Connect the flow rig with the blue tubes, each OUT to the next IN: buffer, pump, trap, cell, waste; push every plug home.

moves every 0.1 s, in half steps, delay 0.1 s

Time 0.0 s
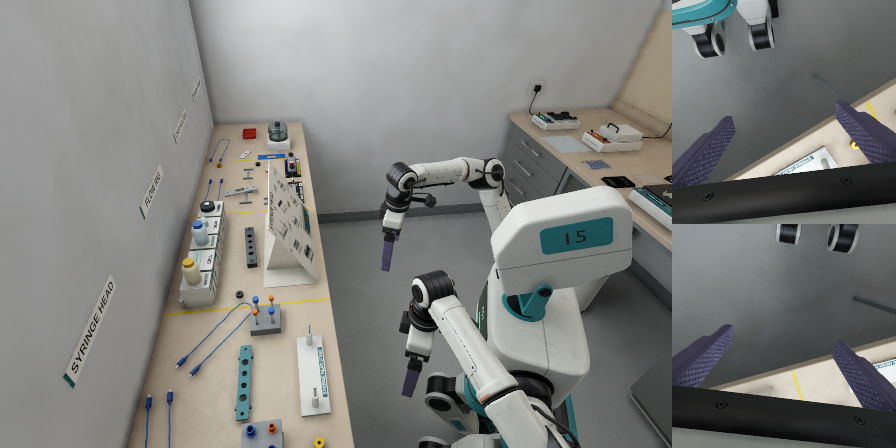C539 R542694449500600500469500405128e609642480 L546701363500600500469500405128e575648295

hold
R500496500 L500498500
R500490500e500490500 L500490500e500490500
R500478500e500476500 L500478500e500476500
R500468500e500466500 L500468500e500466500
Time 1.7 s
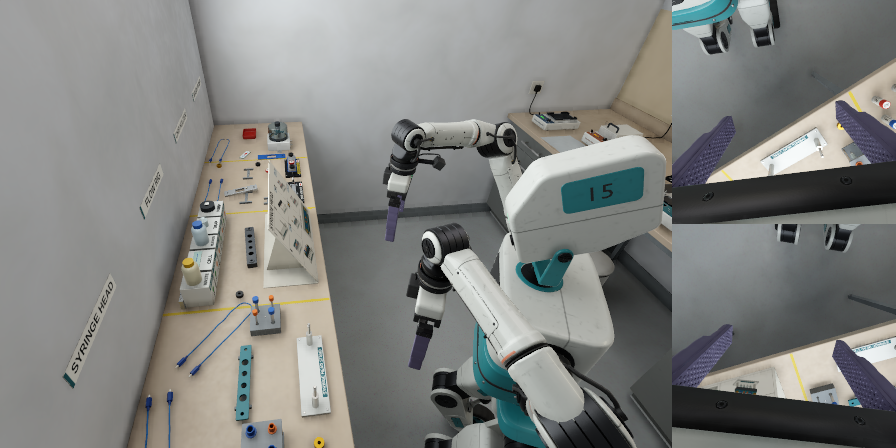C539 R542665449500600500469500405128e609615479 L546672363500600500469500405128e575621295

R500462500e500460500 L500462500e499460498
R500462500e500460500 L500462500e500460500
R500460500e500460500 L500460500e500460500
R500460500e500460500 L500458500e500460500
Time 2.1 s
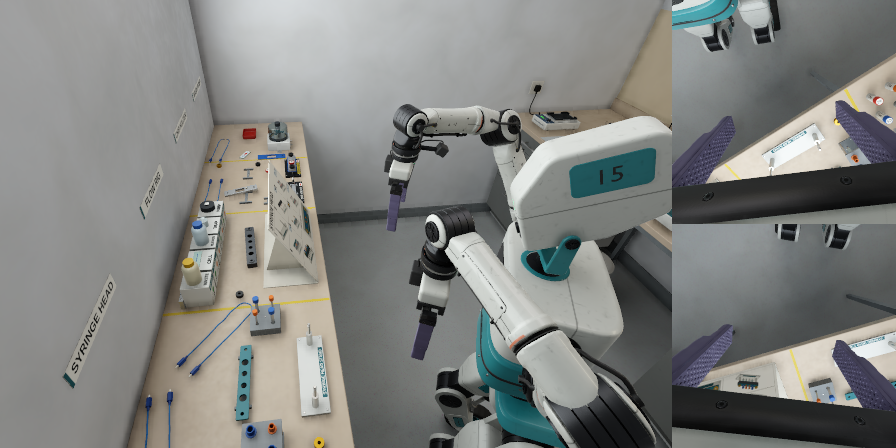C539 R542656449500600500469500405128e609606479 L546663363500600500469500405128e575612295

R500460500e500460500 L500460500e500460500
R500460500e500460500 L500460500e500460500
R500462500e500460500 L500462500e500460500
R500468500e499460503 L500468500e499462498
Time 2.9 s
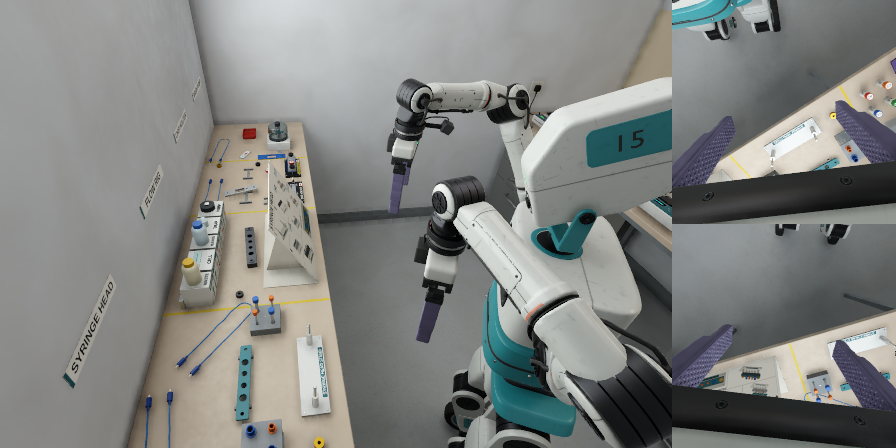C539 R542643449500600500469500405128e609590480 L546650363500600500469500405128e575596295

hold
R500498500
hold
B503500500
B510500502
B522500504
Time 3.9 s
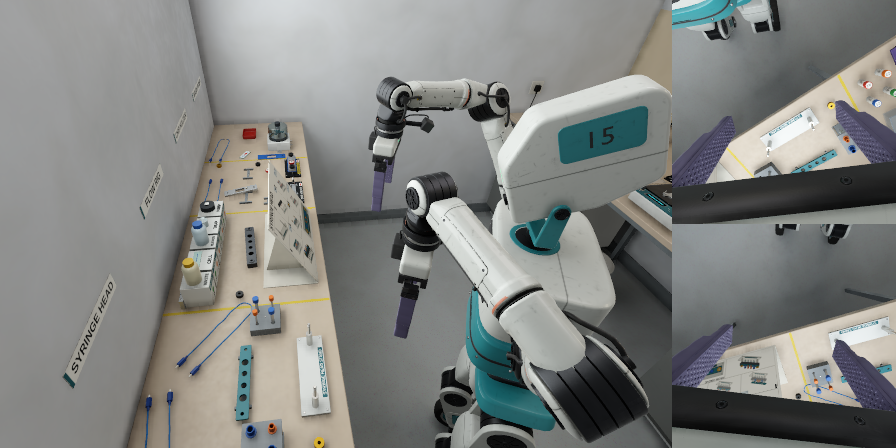C539 R529643452500600500471500404128e595590484 L534650366500600500471500404128e563596298

B562501510
B565501510
B565500510
B563500510
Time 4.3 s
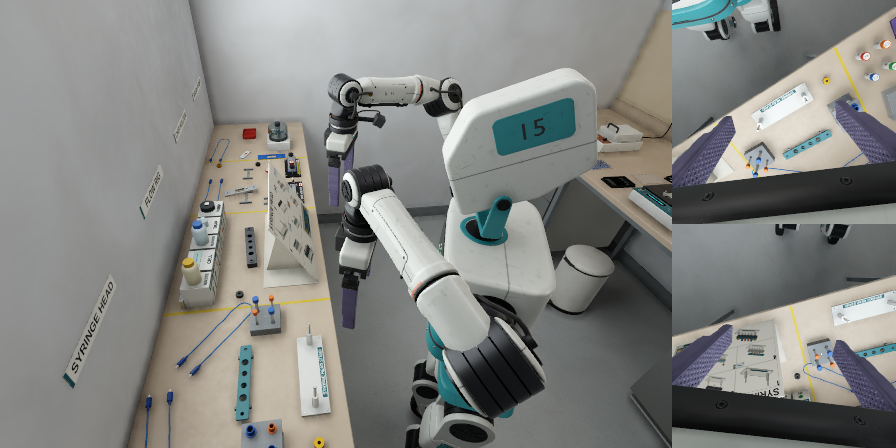C539 R501643456500600500474500404128e566590490 L508650370500600500474500404128e540596304

B558501509
B552501508
B545500507
B536500506
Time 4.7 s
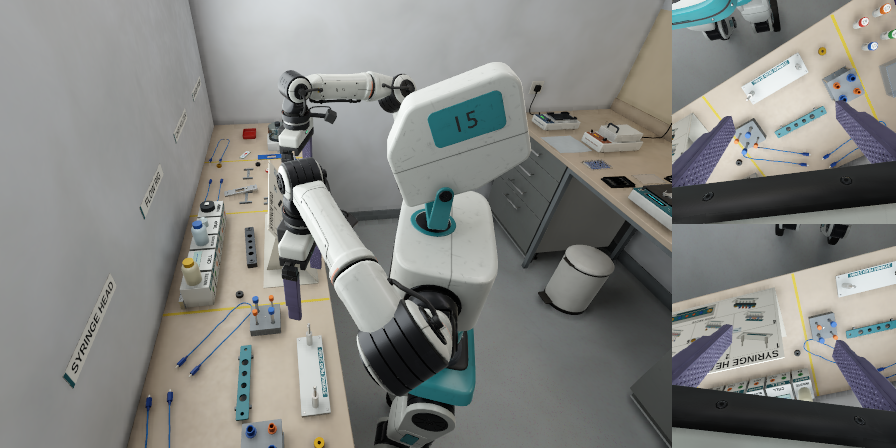C539 R476643460500600500476500403128e538590496 L486650374500600500476500403128e518596309

B526500504
B515500503
B505500503
B499500508
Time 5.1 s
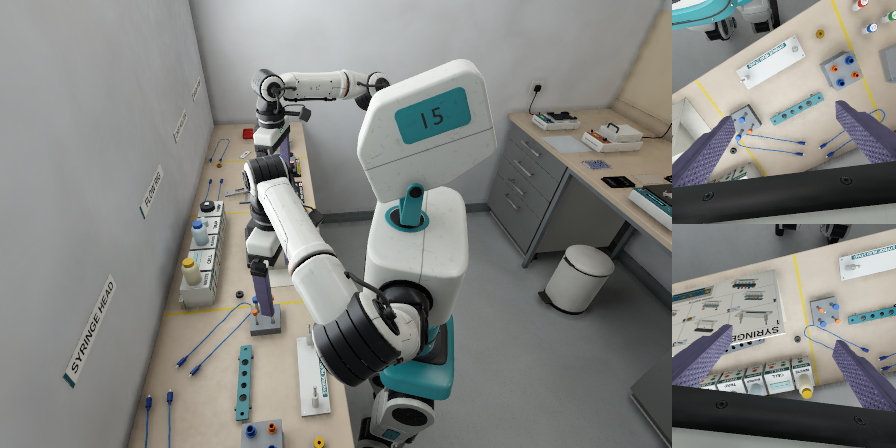C539 R460643462500600500478500403128e525591498 L472650376500600500478500403128e507596311

B499500518
B500500530
R496500498 B501500540
L499500498 B501500549
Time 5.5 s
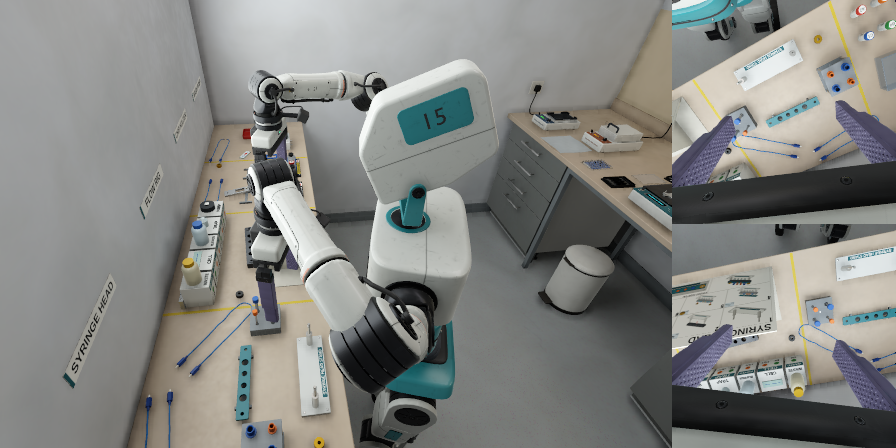C539 R459643457500600500483500401128e521590496 L475650372500600500483500401128e513596308

R501500497 B501500557
B500500565
L501500497 B500500570
B500500574
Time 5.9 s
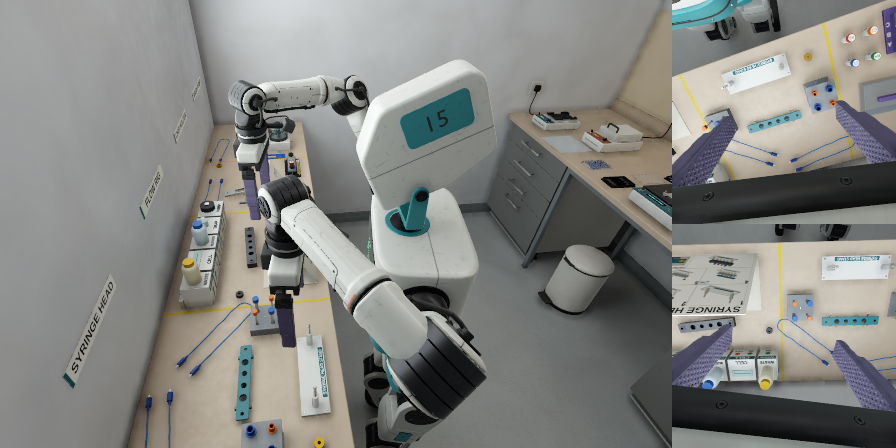C539 R452643438500600500500500400128e506590488 L482650358500600500500500400128e531596302

B501500576
B501500578
B500500577
B500500574
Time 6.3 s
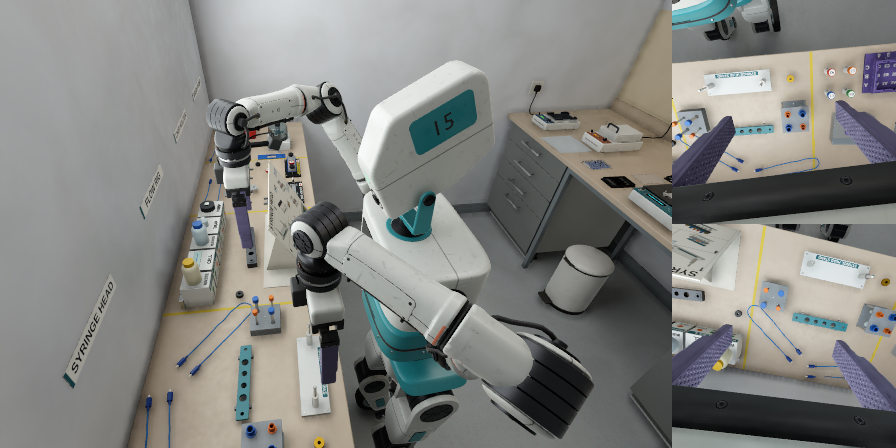C539 R448643413500600500523500403128e489590474 L497650341500600500523500403128e557597298

B500500570
B500500565
B500500559
B500500551
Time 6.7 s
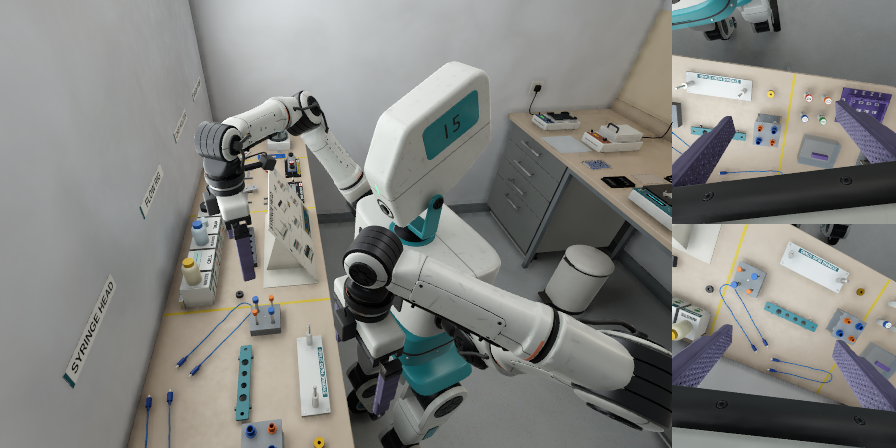C539 R451643389500600500544500410128e477590457 L514650329500600500544500410128e582597301

B500500541
L498500501 B500500531
B500500521
R499500503 L498500501 B500500510
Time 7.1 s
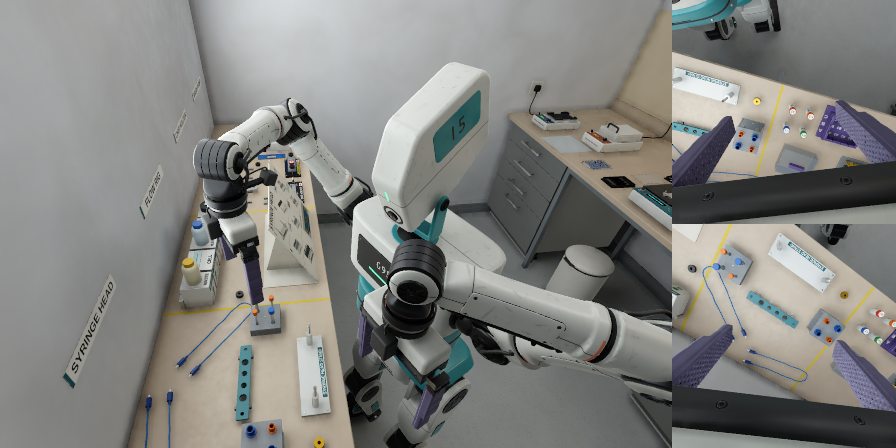C539 R455643374500600500555500417128e472590446 L525650324500600500555500417128e596597305

L498500501
hold
R498500501
hold
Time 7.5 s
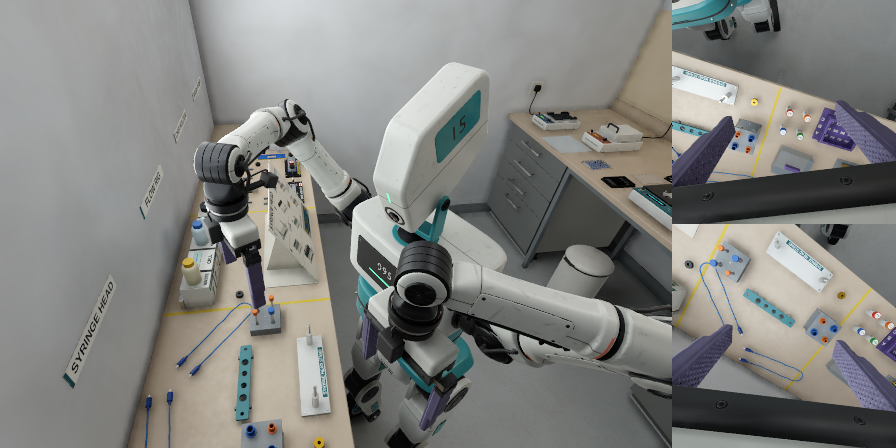C539 R455643373500600500557500418128e471590445 L526650324500600500557500418128e597596305

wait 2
R502500499
R506502494498502497500
R512506486493506492500
R520510476488512488500
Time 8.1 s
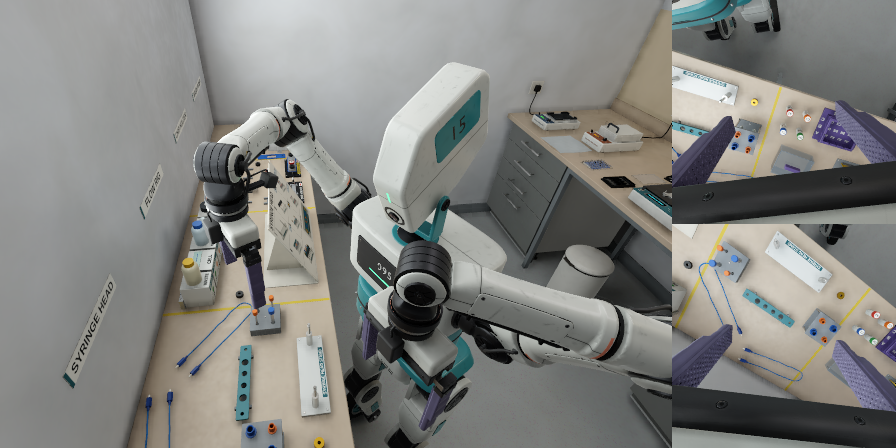C539 R456643373501600499556499417128e471591445 L526650324500600500557500418128e597596305

R530512468484516482500e492504507
R539510460483520475500e492504507
R548506452480526470500e487508510
R554502446478532464500e484510512
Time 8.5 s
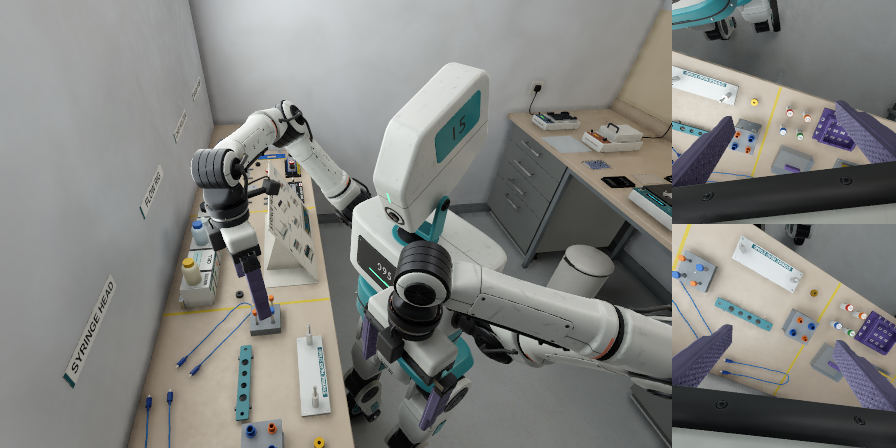C539 R462645366513598488545483412128e469592446 L526650324500600500557500418128e597596305

R560492440479538457500e482512513
R561482435479544450500e479514515
R559470431480550440500e478516518
R553456428484556430500e477518521
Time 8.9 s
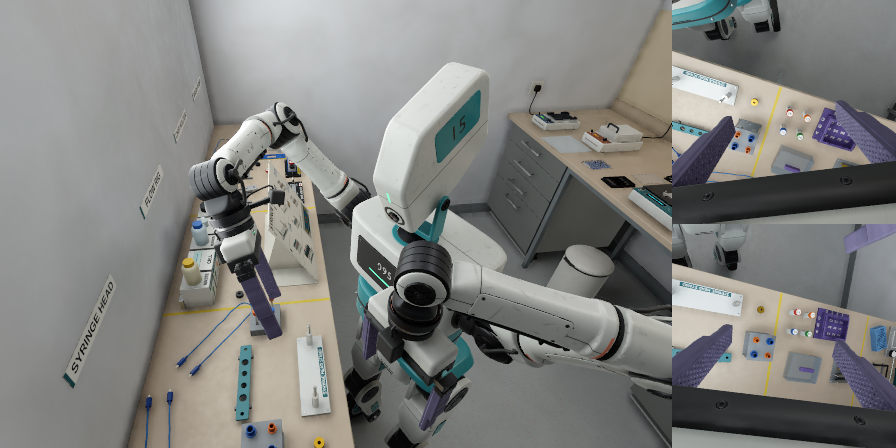C539 R475644353537587466509460409128e466594449 L526650324500600500557500418128e597596305

R541442428488560423500e476520519
R524432427494564413500e476522522
R501428432499568402500e475524524
R473428437505570396500
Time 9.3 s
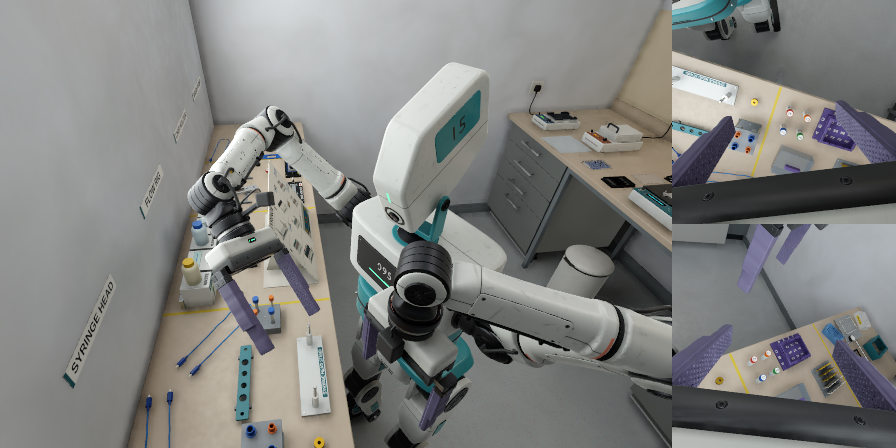C539 R484632337556554437446466423128e461598453 L526650324500600500557500418128e597596305

R444436445512570388500
R418454454516570380500
R395482465520570375500
R378514480524570371500
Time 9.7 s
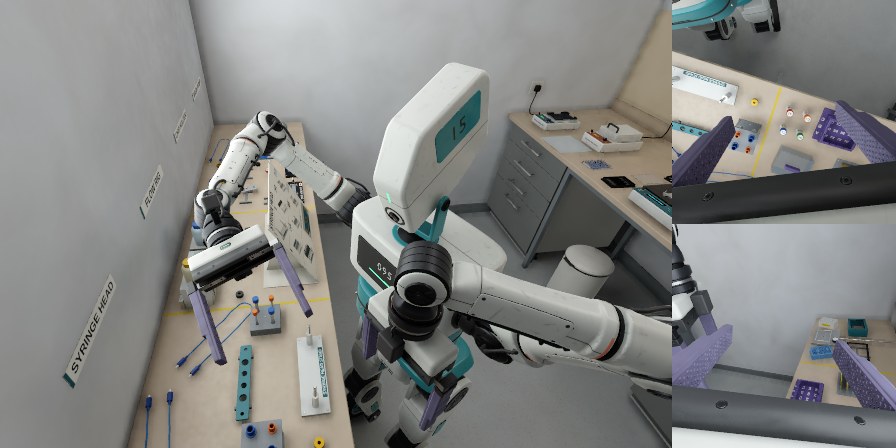C539 R473618324544517412414537465128e456604458 L526650324500600500557500418128e597597305

R372552498529570366500
R377590516530570365500
R389622537532570368500
R411644554535570376500
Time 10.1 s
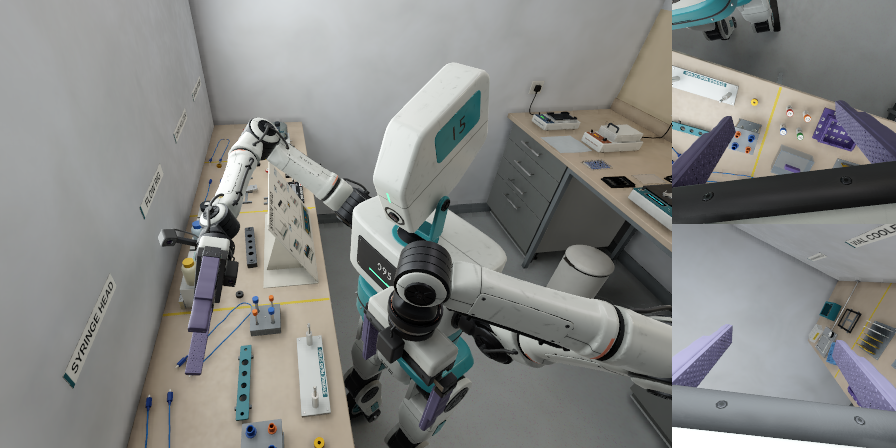C539 R446629324504513401485598512128e451611465 L526650324500600500557500418128e597597305

R435652567536568389500
R455646576536564406500e489524516
R468630582537560422500e490522511
R481610584537556438500e491518505
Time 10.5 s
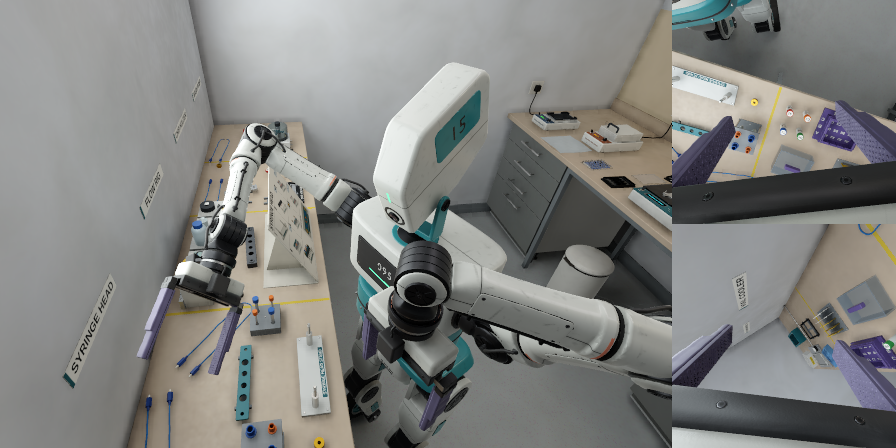C539 R431661338479547414572567519128e448617470 L526650324500600500557500418128e597596305

R490592583537552449500e491518501
R496580586537548457500e491516501
R505568588537544461500e493514500
R513558588535540465500e493514500
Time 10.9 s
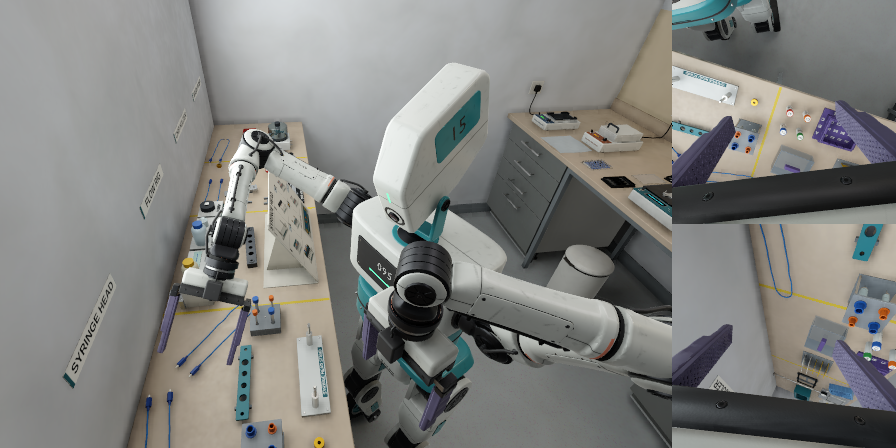C539 R428683357476577441596528497128e446621471 L526650324500600500557500418128e597596305

R521548585534536468500e493514500
R525538583533532473500e495512499
R526530578532528476500e495512499
R527522572529526478500e496510500
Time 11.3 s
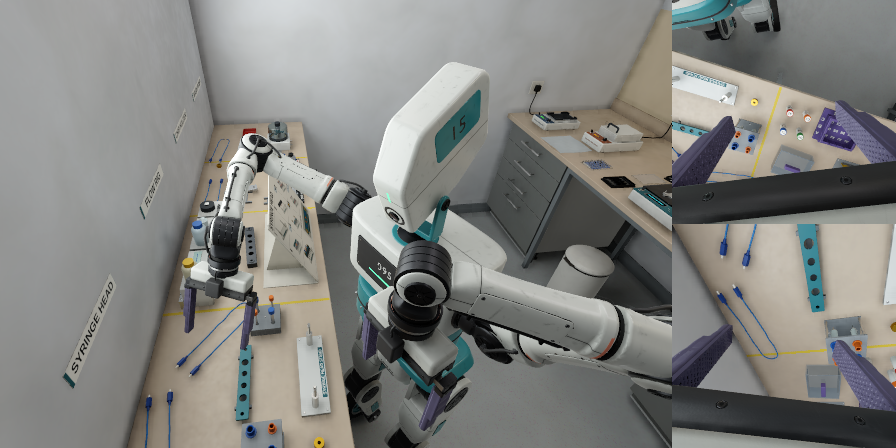C539 R432693376484594468596507473128e445625472 L526650324500600500557500418128e597596305

R527516563526522482500e496508498
R524512555524518485500e496508498
R521506546521514488500e497506499
R517502539515512491500e499504498
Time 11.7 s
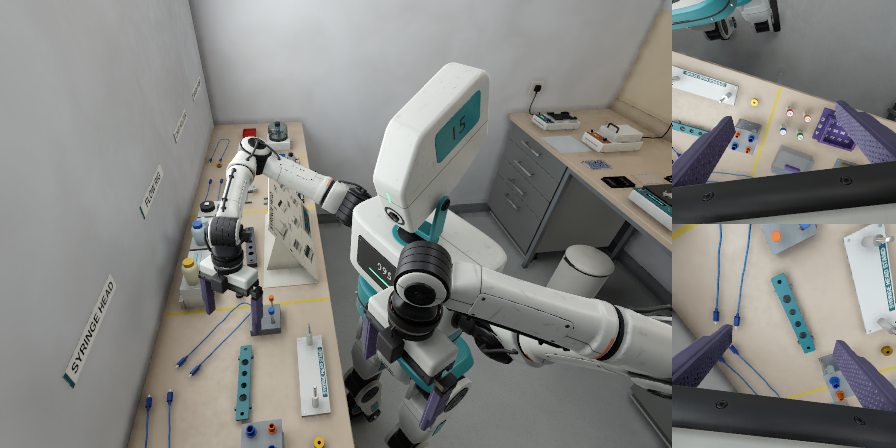C539 R438697390494599490590501457128e444627472 L526650324500600500557500418128e597597305

R513502529512508493500e498504501
R509500518509506495500e498502497
R503500510e499502498
hold
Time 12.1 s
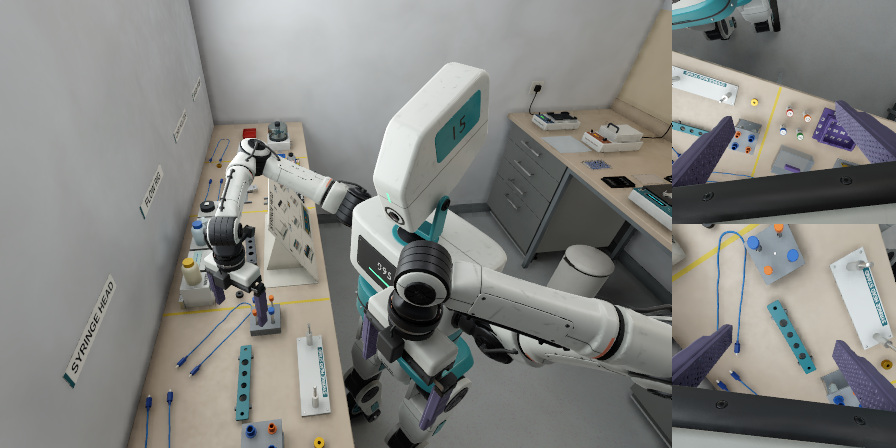C539 R441698397500600499587500451128e444628473 L526650324500600500557500418128e597596305

R500500500
hold
hold
R476512496500500500460
R451524492500500500460
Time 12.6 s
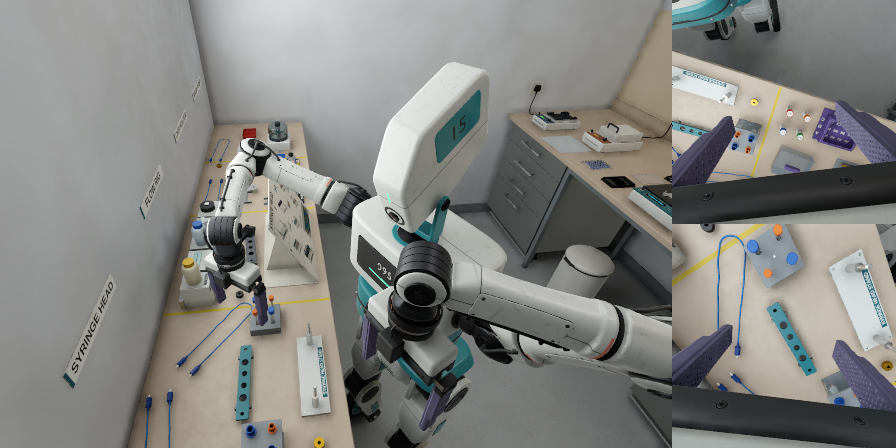C539 R442698397500600500587500451128e444628473 L526650324500600500557500418128e597596305

R432536492502500499460
R418540489
R413542487
R411544488499500503460e490518471
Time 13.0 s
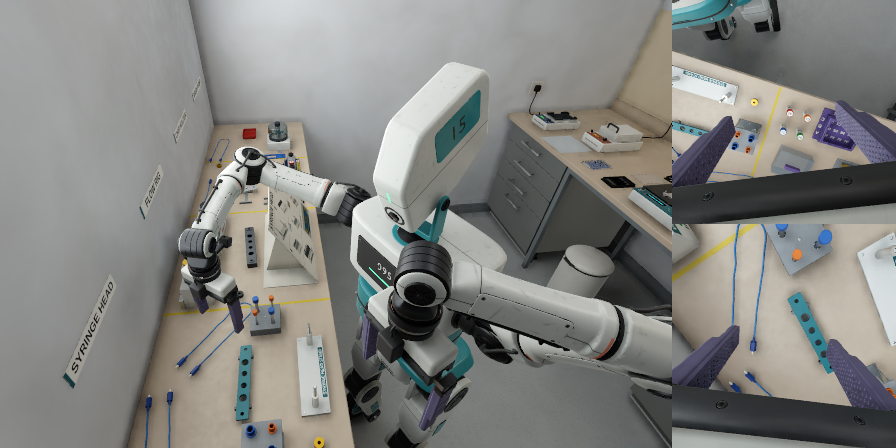C539 R425706395501600501587499451100e441632469 L526650324500600500557500418128e597596305

R411544488499500503460
R411542488499500503460
R414542489499500503476
R418540489
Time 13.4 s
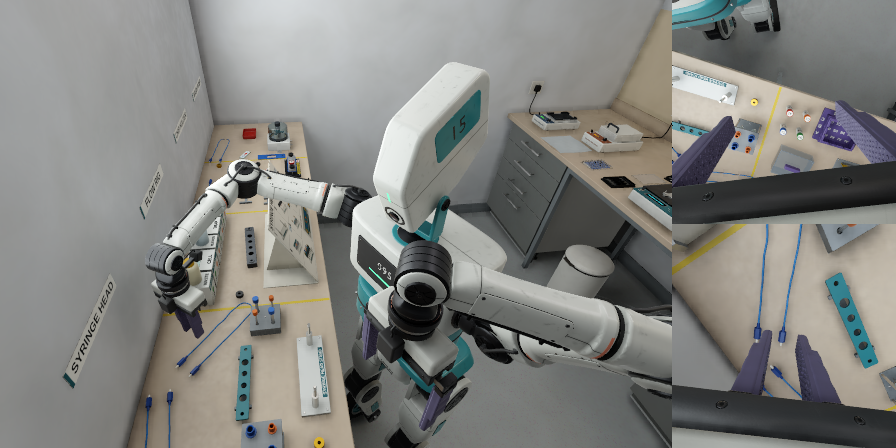C539 R406715393501600501587499451026e438638460 L526650324500600500557500418128e597596305

R435532490
R455522492
R476510496
hold
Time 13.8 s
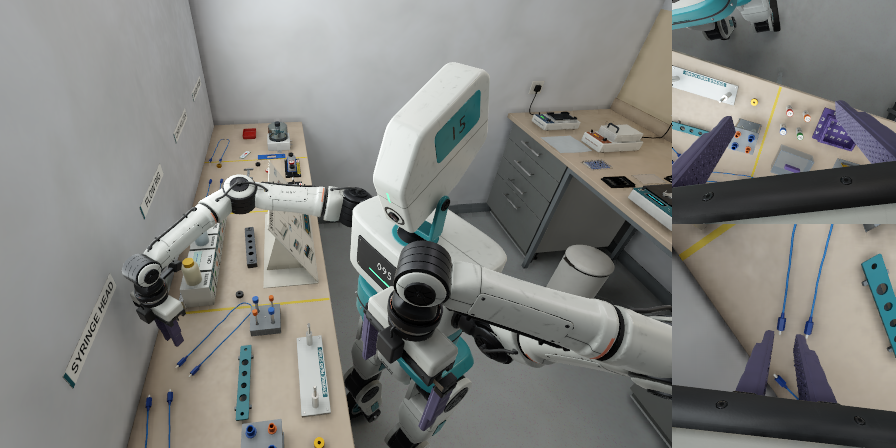C539 R393722391501600500587500451026e437644451 L526650324500600500557500418128e597596305

hold
hold
R500526500e500502496
R500554500
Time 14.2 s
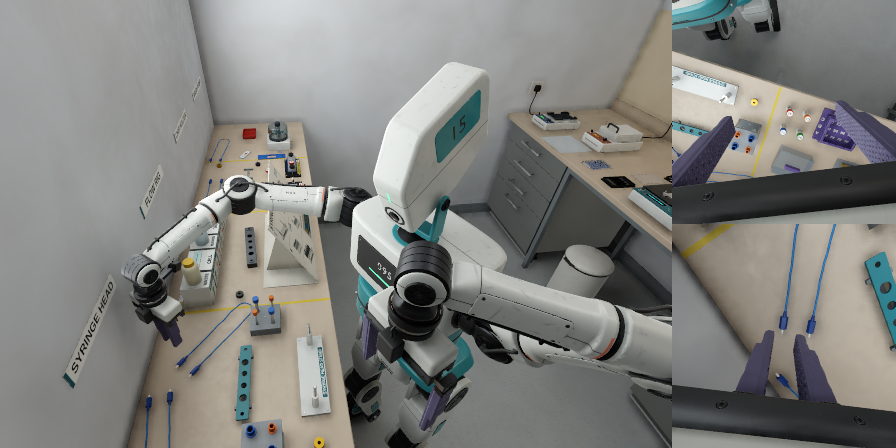C539 R393722391500600500587500451026e437644451 L526650324500600500557500418128e597596305

R500574500
R498582501
R500582500
R500574500
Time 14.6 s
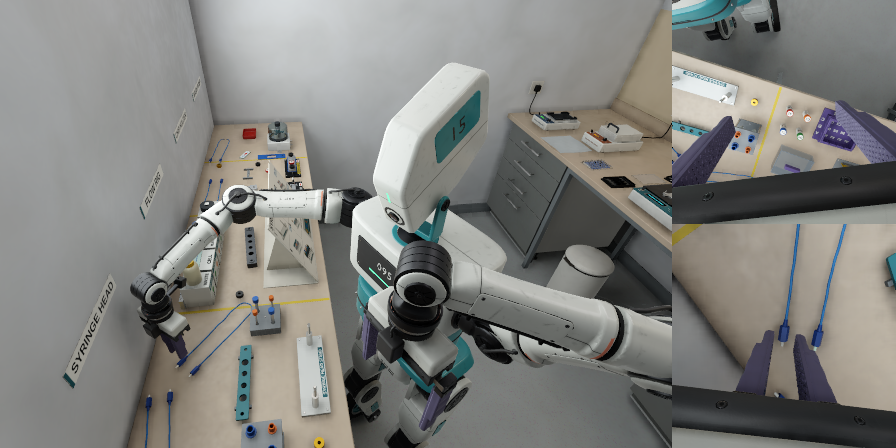C539 R393739391500600501587500451026e437650449 L526650324500600500557500418128e597597305

R500556500
R500538500
R500518500
hold
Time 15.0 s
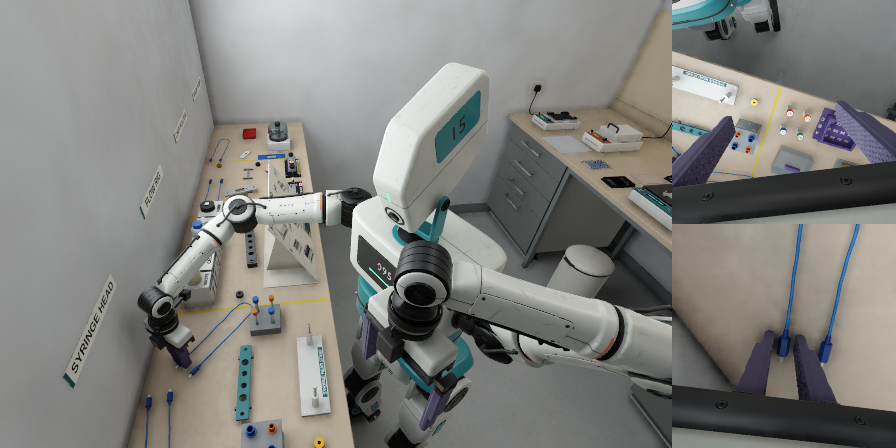C539 R393749391500600500587500451026e437657447 L526650324500600500557500418128e597597305

R500510500500500500474
hold
hold
hold
hold
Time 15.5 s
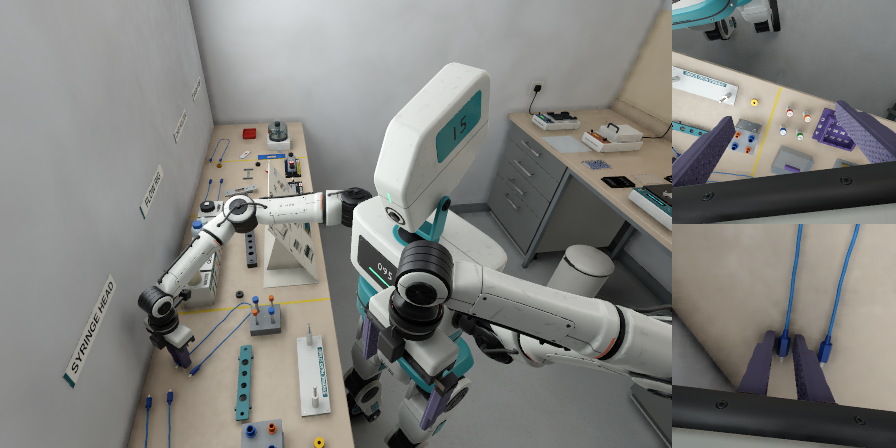C539 R393749391500600500587500451015e437657447 L526650324500600500557500418128e597597305

hold
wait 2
R498484501e498482504
R499456503
R504424507
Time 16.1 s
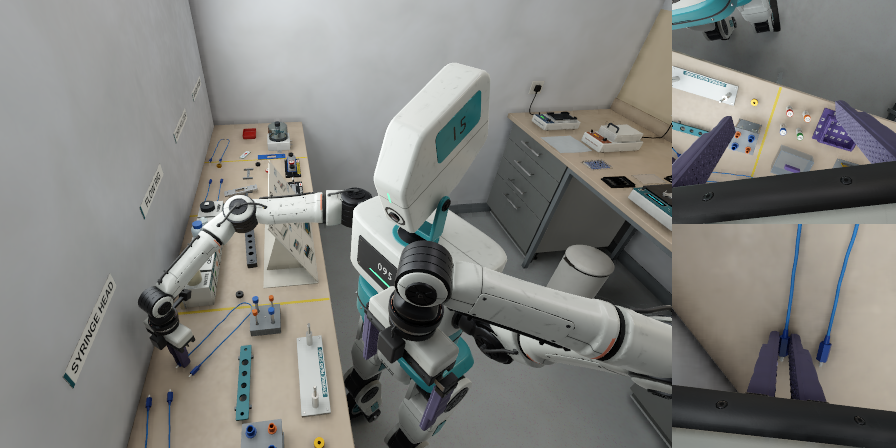C539 R393748391500600500587500451013e437656447 L526650324500600500557500418128e597597305

R514408515
R523404526500508500500
R530408533500516500500e508444556
R536412539501520497500e513446556
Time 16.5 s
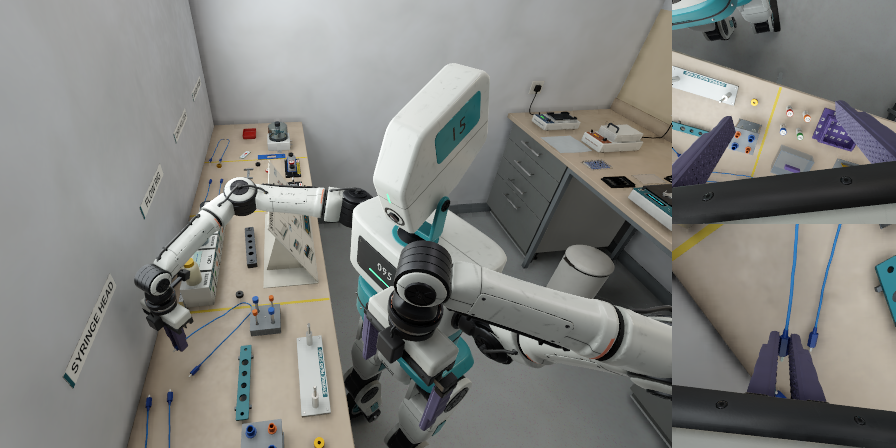C539 R396730394499600500586501449013e437646456 L526650324500600500557500418128e597597305

R540414543501522497500
R541418545501524497500
R540418546501524497500
R540420551502522499500
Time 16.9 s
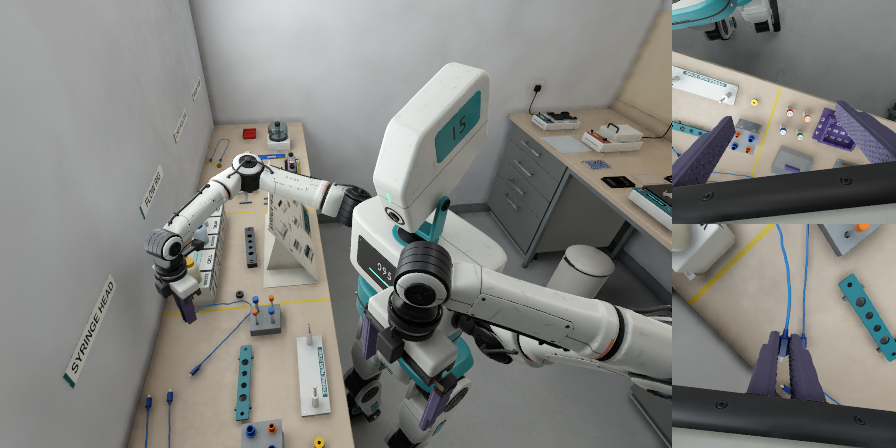C539 R404710403499600499576500435013e440636469 L526650324500600500557500418128e597596305

R540428558502522499500
R539450572501524497500e530492568
R535476584501524497500e532508576
R524506590501522497500e533528578
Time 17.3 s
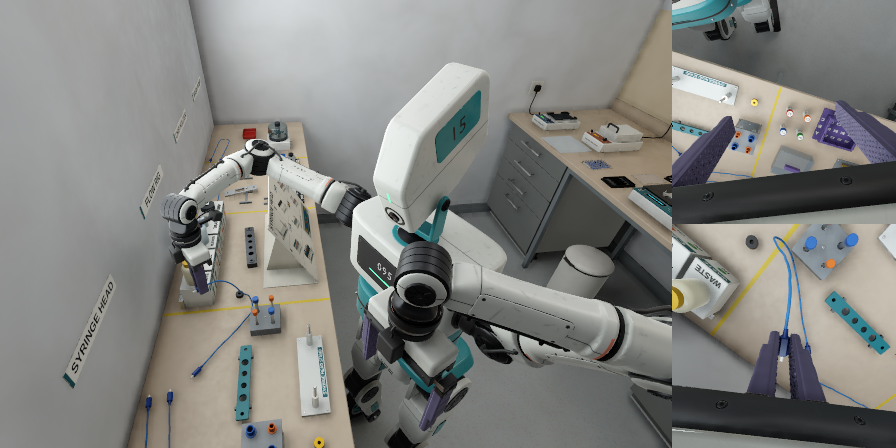C539 R412695416499600499564500423013e446633484 L526650324500600500557500418128e597597305

R510530594502522499500e536538574
R497540595502524499500
R490540595502522499500
R483540595502522499500
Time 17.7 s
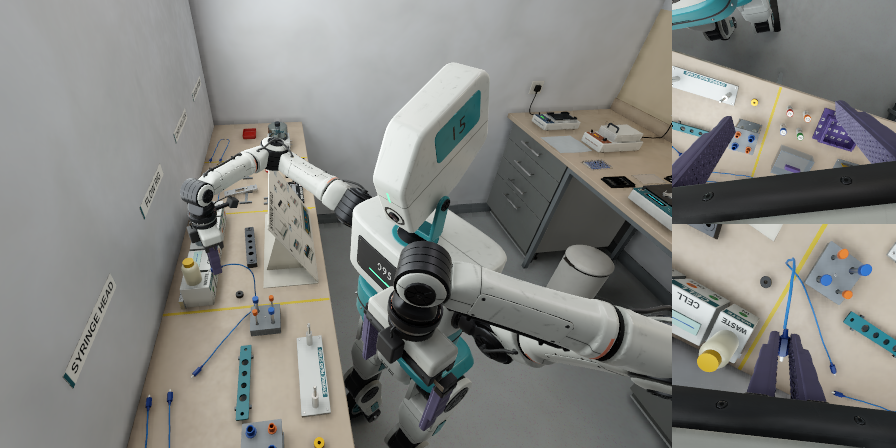C539 R416699434499600499551500414013e454641501 L526650324500600500557500418128e597597305

R477538593502522499500
R476538592500522500500
R476538592501524502500
R475544590503524501500
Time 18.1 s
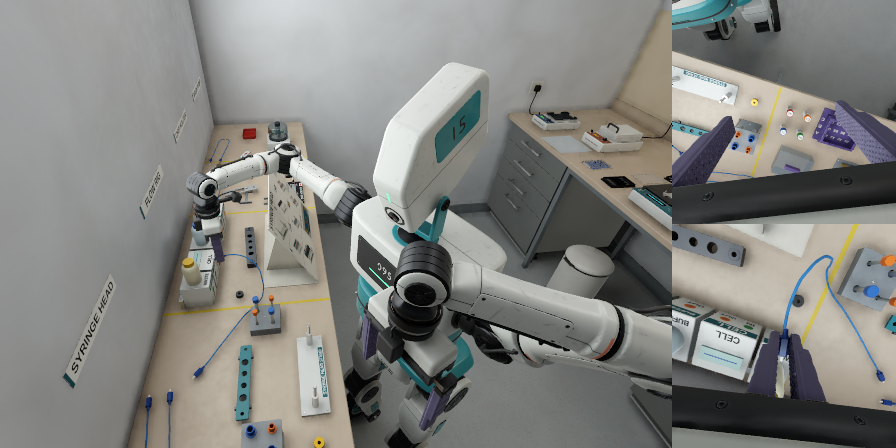C539 R411708457500600499534499406013e462651511 L526650324500600500557500418128e597597305

R478550583503522501500
R482564571500518500500
R485578556500514500500
R490586537
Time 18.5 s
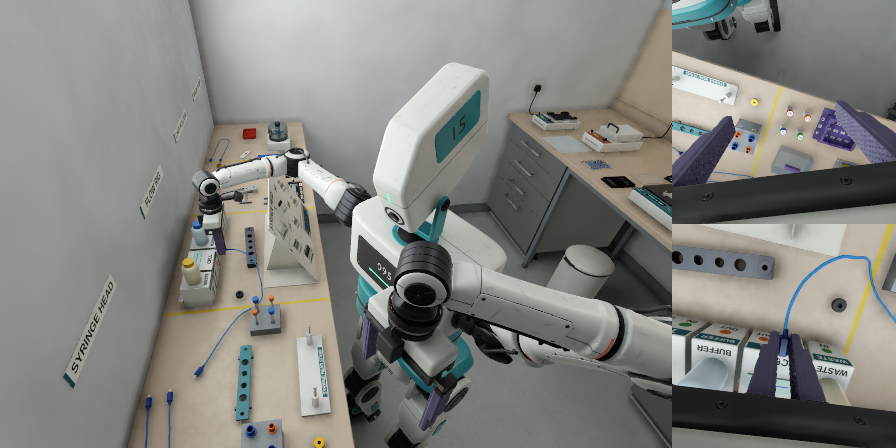C539 R406720475500600499518499402013e469657517 L526650324500600500557500418128e597597305

R494584518
R499566505
R500542500
R499520498
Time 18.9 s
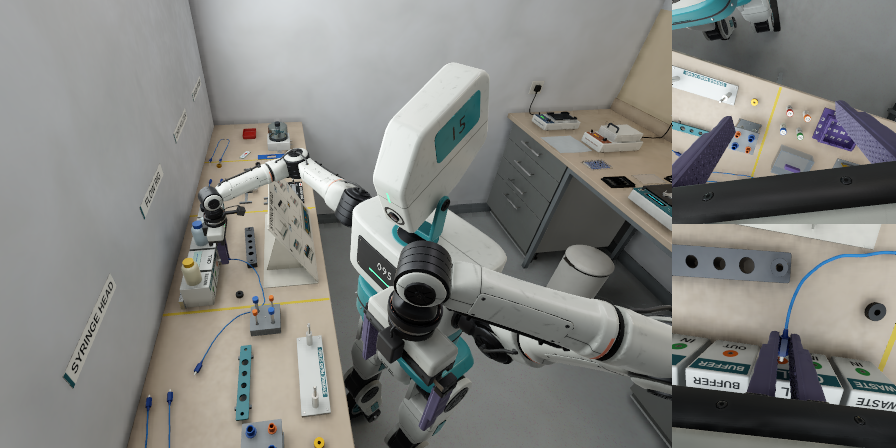C539 R405738481501600500515500401013e469658517 L526650324500600500557500418128e597597305

hold
R500500500
hold
hold
R497498499500502500500
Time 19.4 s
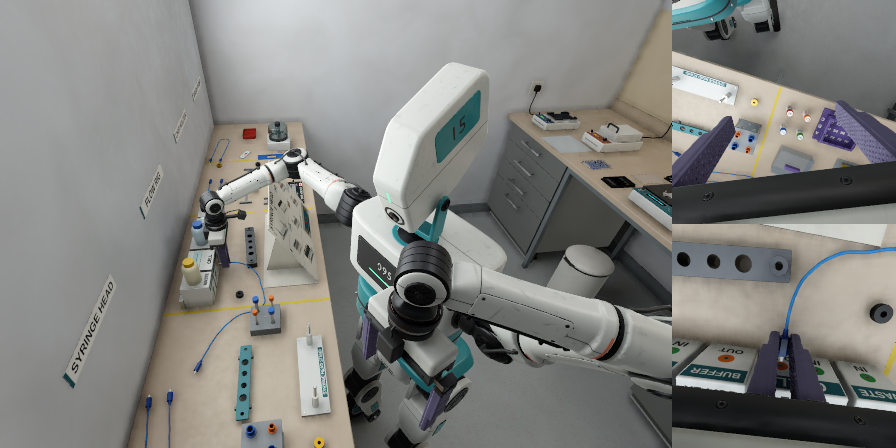C539 R405740481500600500515500401013e469657517 L526650324500600500557500418128e597596305

R493498500
R490500499
R490500499
R489500497
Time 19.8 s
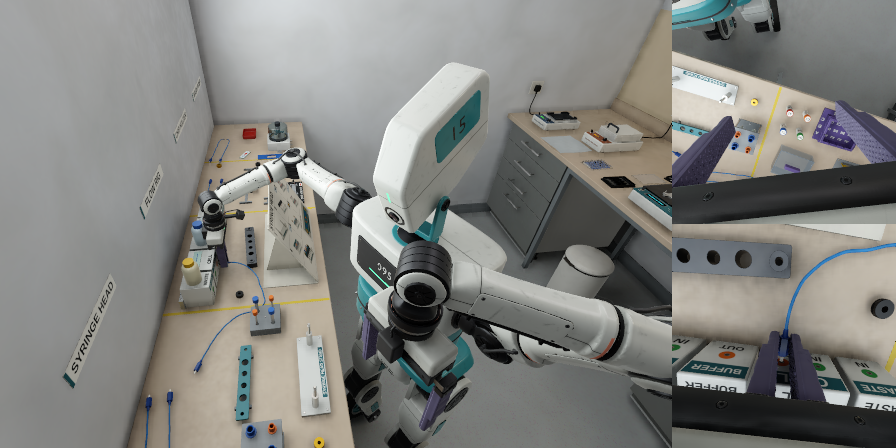C539 R403740481500600500514500401013e468657516 L526650324500600500557500418128e597596305

R487500498499500503500
R486500499
R485500498499500505500
R485500498
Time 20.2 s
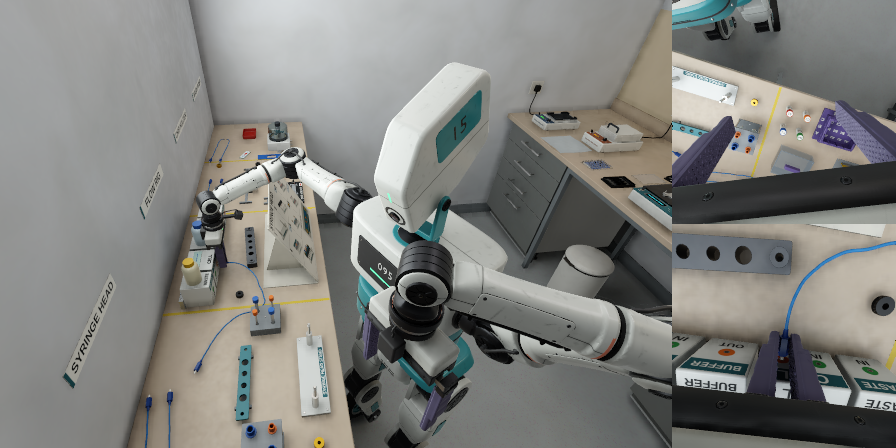C539 R402740480501600500514500401013e466656515 L526650324500600500557500418128e597596305

hold
hold
R480500498500500507500
R472500496
R467500496499500510500
